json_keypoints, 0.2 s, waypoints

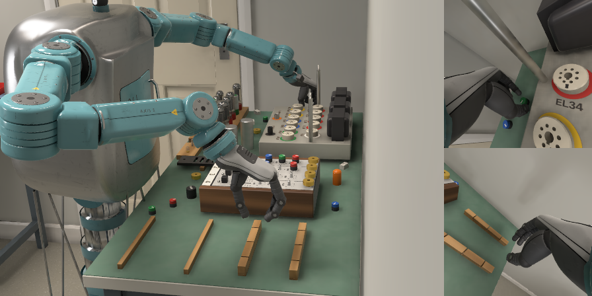R 486 -331 133, -1 0 -100, 100 0 -1, 30, tips 15 24 124, 24 69 126, 6 69 125. L 492 633 28, 0 0 -100, -64 -77 0, 15, tips 15 -26 124, 15 -68 126, 7 -43 74. Base. Camera 675 -1301 643, -23 90 -36, 97 23 -6
{"right": {"points": [486.4, -330.8, 253.2, 460.8, -330.6, 133.3, 510.6, -330.8, 133.0], "thumb": [14.8, 24.2, 124.3], "index": [23.6, 69.3, 125.8], "middle": [6.4, 68.8, 124.9]}, "left": {"points": [492.0, 633.1, 148.2, 481.2, 619.6, 28.2, 503.4, 646.2, 28.2], "thumb": [15.2, -25.7, 124.1], "index": [15.2, -67.6, 125.5], "middle": [6.6, -43.0, 74.0]}, "base": [0.0, 0.0, 0.000]}

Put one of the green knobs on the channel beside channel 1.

{"right": {"points": [486.4, -330.9, 253.1, 460.8, -330.7, 133.2, 510.6, -330.9, 132.9], "thumb": [15.0, 24.3, 124.3], "index": [23.5, 70.0, 125.7], "middle": [6.6, 68.7, 124.7]}, "left": {"points": [492.1, 633.0, 143.2, 481.2, 619.6, 23.1, 503.5, 646.3, 23.2], "thumb": [15.3, -25.6, 124.1], "index": [15.1, -67.8, 125.6], "middle": [6.6, -43.0, 73.8]}, "base": [0.0, -0.1, 0.000]}
